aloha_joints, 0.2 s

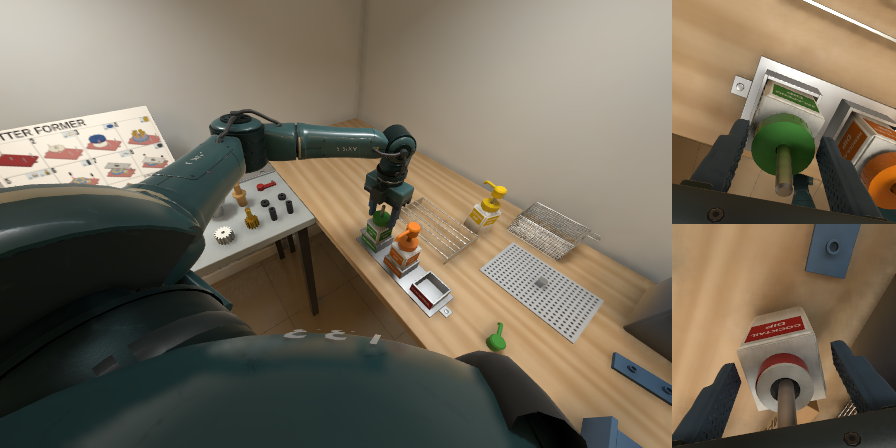R joints 85 72 -104 63 -83 72 -113, 444 -587 77, 1 0 -100, 98 22 1, 76. L joints 82 35 -90 83 -95 85 33, 524 179 111, -1 0 -100, -25 -97 1, 57. Torso joints 473. Base. Camera 96 44 541, 57 38 -73, 55 -83 0
[1.429, 0.608, -1.574, 1.444, -1.664, 1.477, 0.584, 0.52, 1.478, 1.257, -1.810, 1.100, -1.444, 1.261, -1.968, 0.69, 0.473, 0.000, 0.000, 0.000]

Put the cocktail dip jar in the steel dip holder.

[1.435, 0.604, -1.584, 1.445, -1.666, 1.476, 1.043, 0.52, 1.477, 1.256, -1.810, 1.098, -1.443, 1.260, -1.969, 0.69, 0.473, 0.000, 0.000, 0.000]
